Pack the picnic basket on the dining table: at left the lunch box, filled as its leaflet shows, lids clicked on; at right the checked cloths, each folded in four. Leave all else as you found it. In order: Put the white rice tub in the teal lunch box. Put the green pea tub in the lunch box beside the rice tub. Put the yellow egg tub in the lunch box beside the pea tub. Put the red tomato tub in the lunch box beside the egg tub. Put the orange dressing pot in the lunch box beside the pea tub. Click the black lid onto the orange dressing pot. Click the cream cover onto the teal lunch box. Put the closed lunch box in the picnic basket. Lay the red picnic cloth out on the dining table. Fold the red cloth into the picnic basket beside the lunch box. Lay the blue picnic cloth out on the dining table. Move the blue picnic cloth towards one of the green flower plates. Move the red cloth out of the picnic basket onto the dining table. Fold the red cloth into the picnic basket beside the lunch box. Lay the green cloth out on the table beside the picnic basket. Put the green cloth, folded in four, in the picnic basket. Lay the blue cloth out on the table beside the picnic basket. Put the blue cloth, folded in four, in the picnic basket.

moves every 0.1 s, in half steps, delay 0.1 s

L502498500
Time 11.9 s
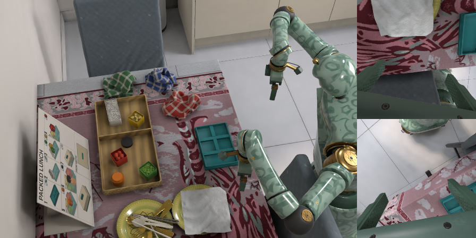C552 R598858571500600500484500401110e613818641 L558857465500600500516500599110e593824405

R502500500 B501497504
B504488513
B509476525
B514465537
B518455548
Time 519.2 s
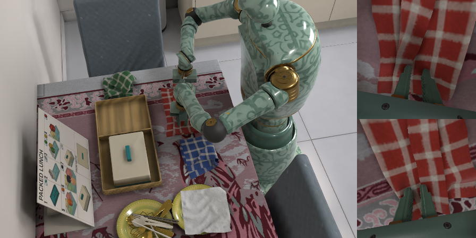C552 R503906608495599490400494494015e516854685 L501906561495600500600505497020e532830497

hold
hold
L500502500
hold
hold
R502500500
L502500500
R500502500
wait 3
R498502500500500500506 L498502500500500500504
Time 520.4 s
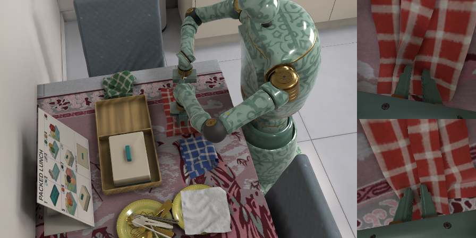C552 R503906608495599490400494494015e516854685 L501906561495600500600505497020e532830496

R496502501500500498511 L498502500500500498507
R496502501 L498502500
R496502499500500498505 L498502500500500498503
R494502501 L496502499500500498500
R494502501500500498505 L496502499500500498504
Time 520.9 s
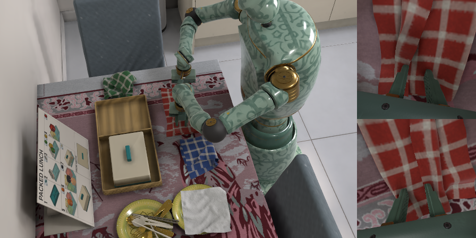C552 R502906608497600491400496494031e516854684 L501906561496600500600504497030e532830497

R492502500 L496502501
R492502498500500500506 L496502501500500500503
R492502500500500500500
R494502501500500500505 L496502499500500500504
R492502500 L494502499
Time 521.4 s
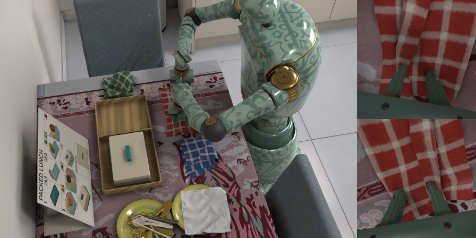C552 R500906608498600491400497494047e515853684 L500906561497600500600503497040e531830498

R492502500500500500506 L494502499500500500503
R490502500 L494502499
R492502500500500500505 L494502499500500500504
R492502500
R492502500500500500506 L494502499500500500503
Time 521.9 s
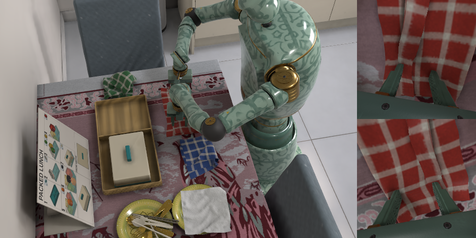C552 R499906608498600491400498494058e515853683 L499906561498600500600502497048e531830498

R492502498 L494502501
R492502498500500500506 L494502501500498500503
R492502500
R494502501 L496502499
hold
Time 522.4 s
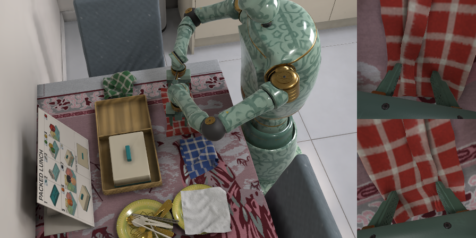C552 R497906607499600491400498494069e515853683 L498906561499600500600501497054e531830499

hold
hold
R498496500500502500500 L498496500500502502500
R498490500500502500494 L498490500500502502497
R496488499 L500488500500500502496
R496490501500500500490 L502490500
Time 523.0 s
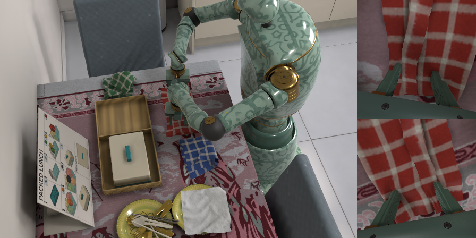C552 R496905607499600491400498495063e514852683 L497905561498600500600502497050e531829498

R496494501500500498492 L502494500
R494498501500500498497 L502498500500500498500
R494500499500500498500 L502500500
R494502499 L504502501498500498500
R496506499 L504506501
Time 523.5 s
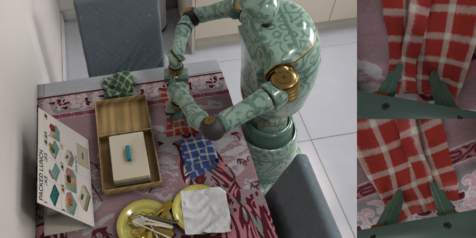C552 R495904607500600492400500495050e513851682 L498904561499600500600501497050e531829498

R500508500 L502508500
R502508500 L500508500
R502508500 L500508500
hold
hold
